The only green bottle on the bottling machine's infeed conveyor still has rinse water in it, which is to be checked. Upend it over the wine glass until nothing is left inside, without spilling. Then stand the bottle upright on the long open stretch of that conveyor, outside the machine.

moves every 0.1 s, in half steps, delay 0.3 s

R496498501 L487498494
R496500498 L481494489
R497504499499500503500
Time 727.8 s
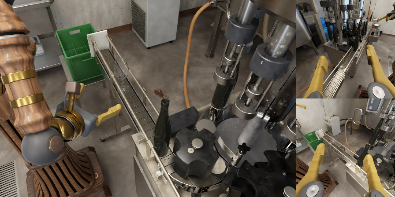C548 R472613353532536588587526458100e425541350 L423607496580525446451477416100e303605548

R498514504502498506500
R499526510503498512500
R499538517505496518500e541526504
R498548525505494523500e545530504
R496558534506494527500e550536500
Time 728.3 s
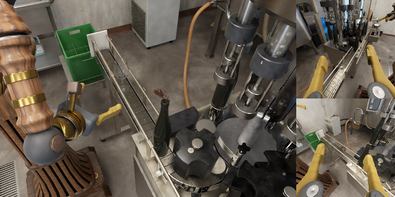C548 R472615354530537588586529459100e426542350 L422606495580525445450477416100e303605548

R495570539506492532500e556544502
R492578546508492538500e562552500
R486586552509492542500e565560498
R481590558509492547500e566564495
R475594564510492548500e567572492
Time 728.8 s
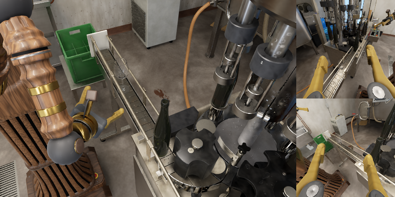C548 R472628362517536592580549465100e434548348 L422606495580525445450477416100e303605548

R468594569511492550500e566578491
R463594575511492553500e563586487
R458590578512492554500e558590483
R455584582512494554500e555596481
R454576583512494554500e550600477
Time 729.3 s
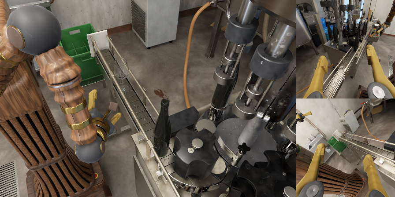C548 R468649377499531595559577476100e445561343 L422606495580525445450477416100e303605548

R454568583512496554500e542600477
R458558582511500553500e534604471
R463548579511502553500e525604469
R473536575511506550500e517602467
R483526569509508547500e509600466
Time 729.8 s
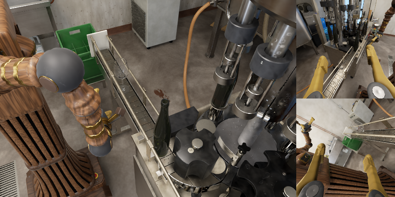C548 R459665396485517597523596487100e454581335 L422606495580525445450477416100e303605548

R490520561507510543500e499598462
R498516552504512538500e492592462
R504516543499512534500e486584461
R510518534491514527500e481574464 Le519458504
R511526524483514518500e479564468 Le519458504
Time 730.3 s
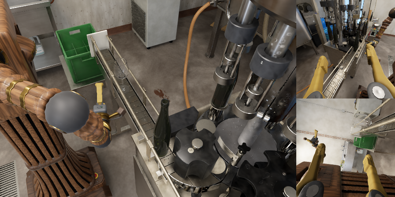C548 R456672412486504599488599494100e453601323 L422606495580525445450477416100e303606548

R510538515474512508500e478558474
R508550509466510496500e480552480
R509562499457510482500e483544485 Le520468506
R509570492450510468500e487536492
R511572483447506456500e493530497
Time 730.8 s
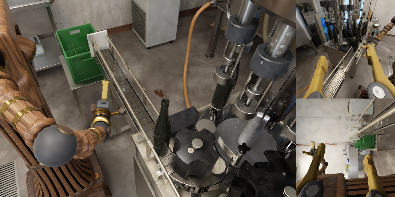C548 R458679418494515599476596484100e444615311 L422606495580525445450477416100e303605548

R513568480444504448500e498530504
R519562474447504444500
R532548469449506440500
R542534463452508438500
R552516459454510437500
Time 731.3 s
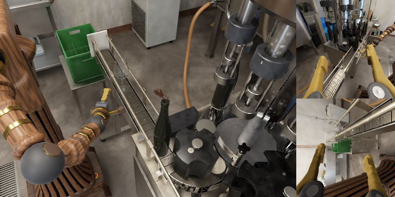C548 R462693415509551586502586449100e438621306 L422606495580525445450477416100e303606548

R557502456458512439500e509520513
R561488451461516440500e505524511
R563482442464518445500e502522506
R560476434466522448500e501520504
R557474427467524453500e501518504
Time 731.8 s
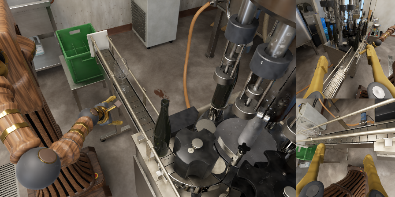C548 R475696405545565561531552421100e435623304 L422606495580525445450477416100e303606548

R550472419467524457500e502512506
R545472418469524460500e501512504
R536474419473524465500e501514504
R528476426476522470500e501516504
R523476433479520475500e503512505
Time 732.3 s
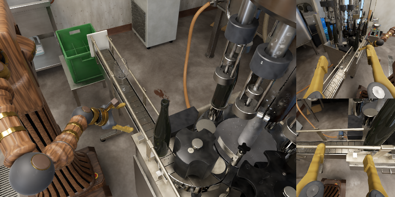C548 R486691391571559538530524408100e432624302 L422606495580525445450477416100e303606548

R518478443481516479500e504514507
R513482454485514484500e507518510
R506486465488510489500
R502490477492506491500
R500494486
